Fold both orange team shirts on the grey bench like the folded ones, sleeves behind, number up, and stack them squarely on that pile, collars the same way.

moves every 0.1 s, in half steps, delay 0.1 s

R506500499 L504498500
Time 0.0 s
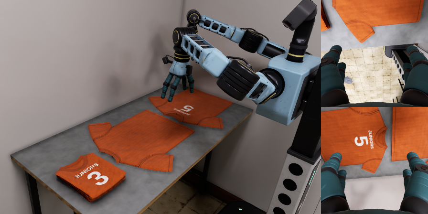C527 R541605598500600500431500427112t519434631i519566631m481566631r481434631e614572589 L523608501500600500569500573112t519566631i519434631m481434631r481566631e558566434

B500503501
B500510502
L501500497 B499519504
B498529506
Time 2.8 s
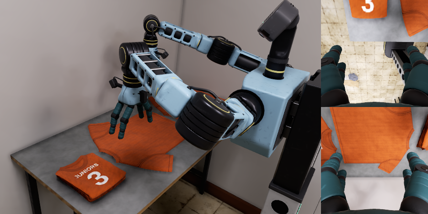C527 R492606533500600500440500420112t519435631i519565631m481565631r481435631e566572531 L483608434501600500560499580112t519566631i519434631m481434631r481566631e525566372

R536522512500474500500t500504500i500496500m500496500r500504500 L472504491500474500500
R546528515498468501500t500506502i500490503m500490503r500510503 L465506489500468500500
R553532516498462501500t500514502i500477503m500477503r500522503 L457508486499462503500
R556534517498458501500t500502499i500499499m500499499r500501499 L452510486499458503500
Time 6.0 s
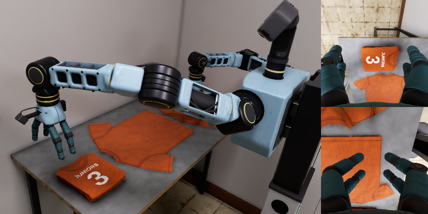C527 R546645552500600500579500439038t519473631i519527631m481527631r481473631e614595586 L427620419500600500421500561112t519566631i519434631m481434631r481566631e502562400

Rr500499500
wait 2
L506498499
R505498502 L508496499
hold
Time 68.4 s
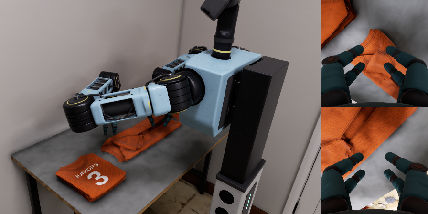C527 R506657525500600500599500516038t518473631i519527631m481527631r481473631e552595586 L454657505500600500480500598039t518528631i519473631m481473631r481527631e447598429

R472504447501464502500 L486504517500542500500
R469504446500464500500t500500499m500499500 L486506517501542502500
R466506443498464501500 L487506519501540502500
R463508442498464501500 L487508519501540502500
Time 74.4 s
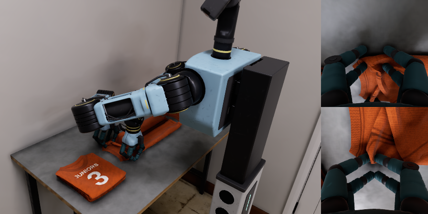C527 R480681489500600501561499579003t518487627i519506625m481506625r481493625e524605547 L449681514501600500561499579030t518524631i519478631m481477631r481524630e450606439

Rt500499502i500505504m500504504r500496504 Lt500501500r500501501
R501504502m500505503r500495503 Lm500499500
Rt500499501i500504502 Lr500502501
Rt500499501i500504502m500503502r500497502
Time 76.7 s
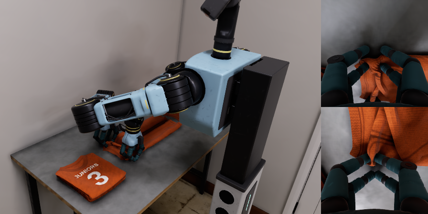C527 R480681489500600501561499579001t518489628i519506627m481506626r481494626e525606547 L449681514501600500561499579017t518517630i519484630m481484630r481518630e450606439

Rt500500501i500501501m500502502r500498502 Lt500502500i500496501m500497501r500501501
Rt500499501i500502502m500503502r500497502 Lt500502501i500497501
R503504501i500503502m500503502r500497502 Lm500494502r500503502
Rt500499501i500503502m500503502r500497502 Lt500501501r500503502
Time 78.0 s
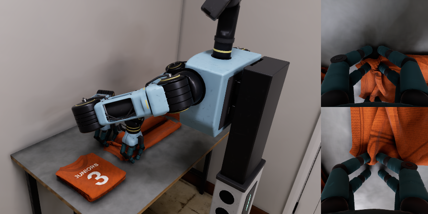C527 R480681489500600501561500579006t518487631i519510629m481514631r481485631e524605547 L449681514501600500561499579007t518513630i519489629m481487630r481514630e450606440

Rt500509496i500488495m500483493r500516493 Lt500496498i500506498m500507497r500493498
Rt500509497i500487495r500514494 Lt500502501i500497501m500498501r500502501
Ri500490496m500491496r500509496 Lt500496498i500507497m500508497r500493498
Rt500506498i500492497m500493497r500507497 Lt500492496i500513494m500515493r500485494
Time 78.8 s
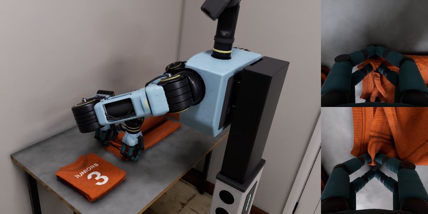C527 R480681489500600501561500579001t518489630i519507629m481506629r481494629e525605547 L449681514501600500561499579000t518507628i519496628m481492628r481511629e450606440

Rm500483490 Lt500496499i500508497m500509497r500492498
Ri500482491m500484491 L502504499t500503501i500496502m500498501r500504502
Rt500512495r500516492 Lt500495498i500509497m500510497r500492498
Rt500515493i500478488m500480488r500520489 Lt500498501i500501502m500497501r500504502
Rt500523486i500468476m500470477r500530477 Lt500498501m500497501
Rt500525484i500465473m500467474r500533474 Lt500498501i500502501
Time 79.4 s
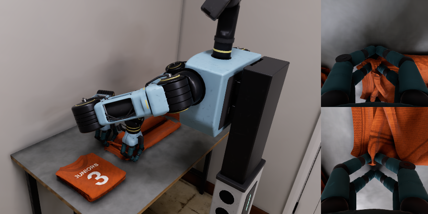C527 R480681489500600501561499579000t518490630i519506629m481505629r481495629e524605547 L449681514501600500561499579000t518508630i519495630m481491630r481512629e450606440

Lt500495500i500505500r500504502
R502504499
Lt500494500
L502504499r500503501
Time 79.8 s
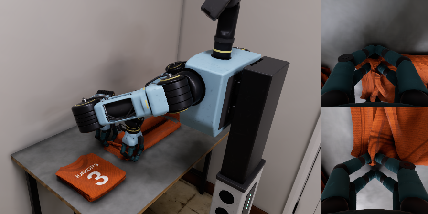C527 R480681489500600501561499579000t518490629i519506628m481505628r481495628e525605547 L449681513501600500561500579000t518507632i519495632m481488631r481512630e450606440

Lt500486492i500520488m500517492r500485494
L499504498t500475484i500536474m500533480r500470482
Lt500469477i500544462m500540470r500462472
Lt500470479i500543463m500536472r500464474
hold
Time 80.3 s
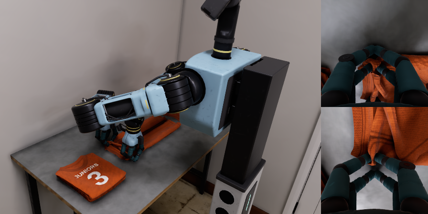C527 R480681489500600501561499579000t518490629i519506628m481505628r481495628e525605547 L449681513500600500561500579000t518504631i519495632m481492629r481510629e450606439

hold
Lt501471480
R503502501 L502500499
R503498501498498501500 L503496501498500501500
R503490503496498502500 L501488502
R506480504495500502500 L502480505497500503500
R510470507495500502500 L505470506495500504500
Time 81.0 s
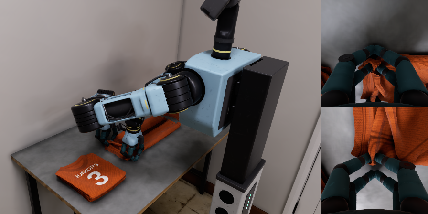C527 R480681489499600500560500580000t518490629i519506628m481505628r481495628e525605548 L449680514500600499561500579000t519504631i519495632m481492629r481510629e450606440

R512464508493500503500 L509464509494500505500
R514460511493500503500 L510462513492500506500
R515460513492500506500 L511460515492500508500
R514460516492500506500 L514460516492500508500
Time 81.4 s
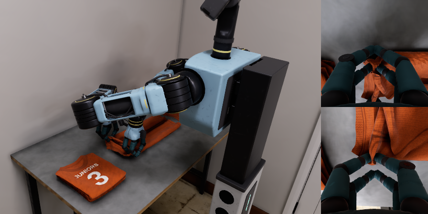C527 R482675490497600496561505579000t518490629i519506628m481505628r481495628e526603553 L450675515498600496561505579000t519504631i519495632m481492629r481510629e449604442

R517460519492500506500 L514460518492500506500
R518462520492500506500 L518460520492500506500
R521464521492500506500 L521464523492500506500
R522468525492500506500 L522466525492500506500
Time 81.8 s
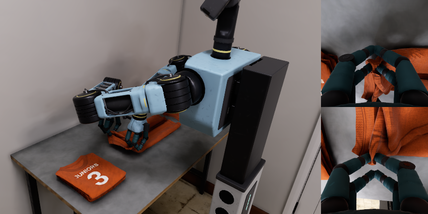C527 R484669493494599491560511579000t518490629i519506628m481505628r481495628e528601560 L451669518494599492561510579000t519504631i519495632m481492629r481510629e449602446

R522472525494500505500 L523472527492500506500
R523474527494500505500 L524474529492500506500
R524478529494498505500 L525478531492500508500
R525482531494498505500 L526480530
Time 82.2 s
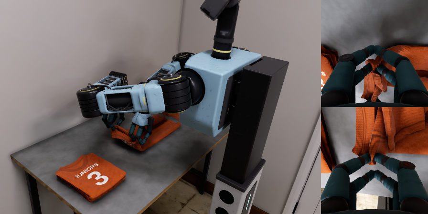C527 R487664497491599487560516578000t518490629i519506628m481505628r481495628e532599567 L455664522491599487560516578000t519504631i519495632m481492629r481509629e450600453

R526486530493500503500 L526484528494500505500
R523488527495500502500 L522488525495500504500
R518492520496500502500 L518492520
R513496514 L513494514497500503500m500536472
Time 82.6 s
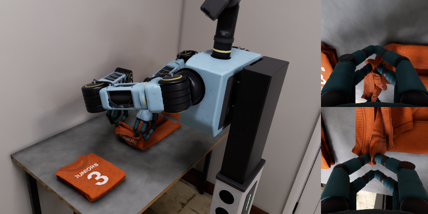C527 R491662502488598484559520578000t518490629i519506628m481505628r481495628e538598573 L458662526488598484560520578000t519504631i519495632m481492629r481509629e453599459

R508498508498500501500
hold
hold
hold
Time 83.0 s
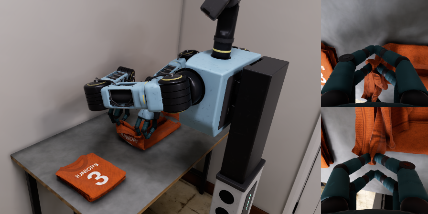C527 R492662503488598483559521578000t518490629i519506628m481505628r481495628e540598576 L459661528487598483560521577000t519504631i519495632m481492629r481509629e454599462

L502500499
hold
R501500497
L502500499
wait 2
B500499500
B500493500
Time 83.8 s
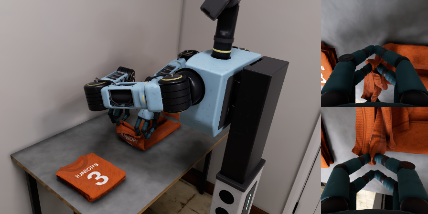C527 R492662503488598483559521578000t518490629i519506628m481505628r481495628e540598576 L459662528487598483560521578000t519504631i519495632m481492629r481509629e454599462

B500480500
B500466500
B500454499
B499446499
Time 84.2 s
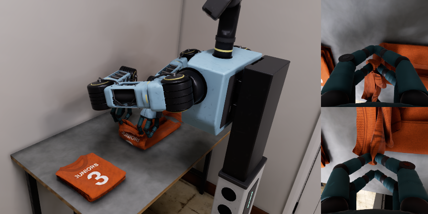C527 R495662508488598483559520578000t518490629i519506628m481505628r481495628e545598582 L463662533487598484560521578000t519504631i519495632m481492629r481509629e459599468

B499441499
B500441500
B500444500
B500450499
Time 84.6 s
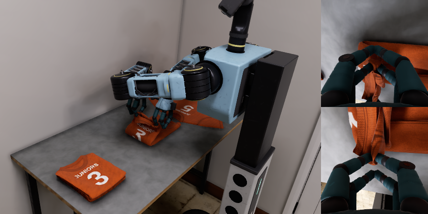C527 R512662529488598483559521578000t518490629i519506628m481505628r481495628e560598601 L479661554487598483560521577000t519504631i519495632m481492629r481509629e473599488

B499460499
L500500496 B500473500
B500487500
hold
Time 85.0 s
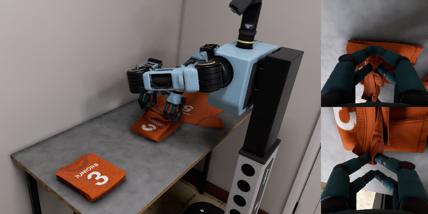C527 R523662544487598482559522578000t518490629i519506628m481505628r481495628e571598615 L491662569487598483560522577000t519504631i519495632m481492629r481509629e484599502

hold
hold
hold
L506498504500500500500
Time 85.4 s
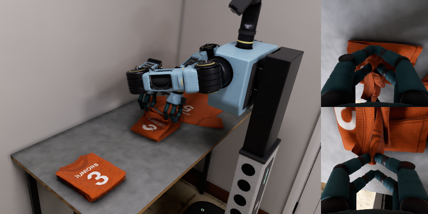C527 R522662543488598483559521578000t518490629i519506628m481505628r481495628e571598616 L490662568487598483560521577000t519504631i519495632m481492629r481509629e485599502

hold
L501498497
hold
hold
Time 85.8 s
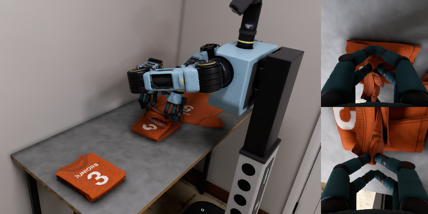C527 R523662543488598483559521578000t518490629i519506628m481505628r481495628e571598616 L491662568487598483560521577000t519504631i519495632m481492629r481509629e485599502

hold
hold
R505500502 L503500503
R507502506498500501500 L507502506498500501500
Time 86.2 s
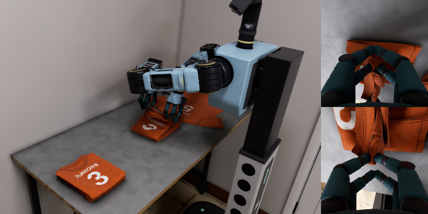C527 R523662543488598483559521578000t518490629i519506628m481505628r481495628e571598616 L491662568487598483560521577000t519504631i519495632m481492629r481509629e485599502

R511504510497500503500 L509504511497500503500
R514506516495500504500 L514506516495500504500
R518508520494500505500 L515508519494500505500
R519510522494500505500 L517510523494500505500
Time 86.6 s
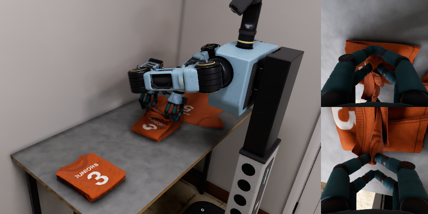C527 R524662545487597482559523577000t518490629i519506628m481505628r481495628e573598618 L492662570486597482560523577000t519504631i519495632m481492629r481509629e486599505

R520512524494500507500 L518512525492500506500
R520514524494500507500 L517512523492500508500
R521516521492500506500 L519514522492500508500
R521516521492500506500 L519514522494500507500
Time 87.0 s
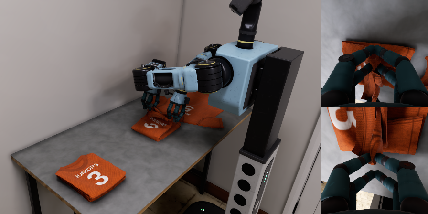C527 R526664548483596478558527576000t518490629i519506628m481505628r481495628e579599622 L494664573483596478559528576000t519504631i519495632m481492629r481509629e490600511

R520518520492500506500 L518516520494500505500
R518518520492500508500 L516518521492500506500
R517520519492500506500 L515518519492500506500
R517520519492500506500 L517520519492500508500
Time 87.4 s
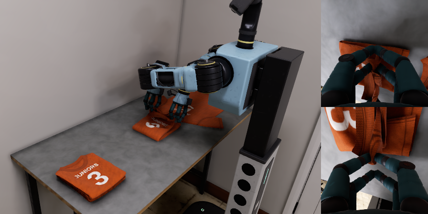C527 R529667552480594474557533575000t518490629i519506628m481505628r481495628e586601625 L496667577480594474558533575000t519504631i519495632m481492629r481509629e495600517

R517522519492500506500 L517522519492500508500
R516522517494500505500 L516522517494500507500
R515522515494500505500 L515522515494500507500
R513520514494500505500 L512520512494500505500
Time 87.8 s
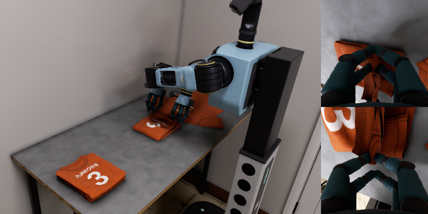C527 R532670555477592470556538573000t518490629i519506628m481505628r481495628e593602628 L499671580477592469556538573000t519504631i519495632m481492629r481509629e502602523

R511518510 L510516509495500504500
R508514508497500503500 L508510508
R505508502 L505506502
hold
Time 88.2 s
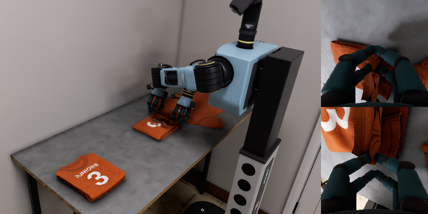C527 R533673557475591467555541572000t518490629i519506628m481505628r481495628e597603629 L501673582475591466555542572000t519504631i519495632m481492629r481509629e507603527

hold
hold
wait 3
R498498496 L498498496
hold
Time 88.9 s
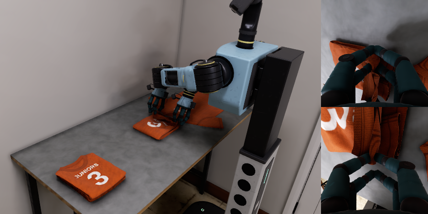C527 R534674557475591467555542572000t518490629i519506628m481505628r481495628e598604629 L501674583475591467555542572000t519504631i519495632m481492629r481509629e508603527

hold
R501500497
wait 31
R500498496502500499500t500523487i500468477m500470477r500530478 L500498496502500499500t500472481i500541465m500536474r500466476
R500498496504500498500t500521488i500471480m500473480r500527481 L500496496504500498500t500482488i500530479m500526484r500475486
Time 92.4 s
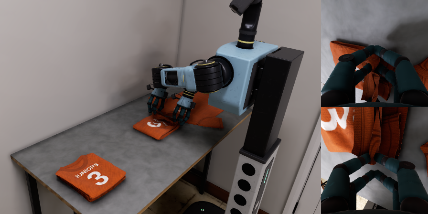C527 R533674557475591467555542572000t518490629i519506628m481505628r481495628e598604629 L501674582475591467555542572000t519504631i519495632m481492629r481509629e508603527

R498496495505500496500t500516492i500478487m500480487r500520487 L499496494505500498500t500498497i500507494m500507497r500492498
R498496495506500495500t500504499i500495498m500497498r500503498 L499496494506500495500t500508500i500493499m500496501r500503502
R498496495506500495500t500496501i500508502m500509502r500491502 L497496493506500495500t500510500i500489499m500492501r500507502
R498496495506500495500t500492502i500513503m500513503r500487503 L498496495506500495500t500508501i500491501
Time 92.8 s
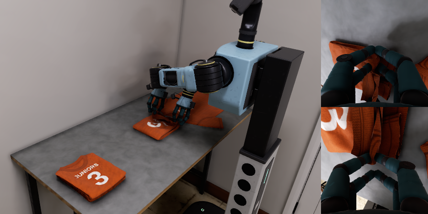C527 R533674557476592469556539573001t518490630i519507629m481506629r481494628e596604629 L501674582476592469556539573000t519509630i519493631m481490630r481511630e505603526

R499498494506500495500t500491501i500514502m500511502 L498496495506500495500t500508500i500491500m500490501r500509501
R499498494506500495500t500492501m500509502r500491502 L499496494506500495500t500506500i500493500
R499498494506500495500m500506500r500494500 L499496494506500495500t500505500i500494500m500495500r500505500
R498496496506500495500t500496500i500504500m500506500r500494500 L499496494506500495500t500505500i500493500m500496500r500504500
